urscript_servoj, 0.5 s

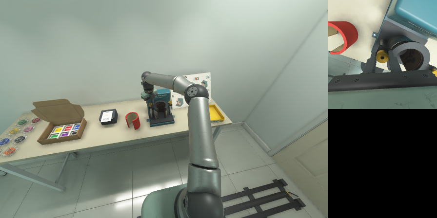R joints 19 59 60 68 -49 78 -172, 674 106 183, 1 0 -100, 47 -88 0, 28. Torso joints 585. Base. Head -11 43. Camera 14 133 742, 72 -14 -68, -20 -98 0
servoj([0.3349, 1.0234, 1.0401, 1.1897, -0.8574, 1.3580, -3.0106])
rq_move(190)
set_torso([0.585])
set_base([0.000, 0.000, 0.0000])
set_head([-0.1990, 0.7510])

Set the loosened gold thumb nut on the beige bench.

servoj([0.3447, 0.9686, 1.0296, 1.2154, -0.8096, 1.3637, -2.8680])
rq_move(255)
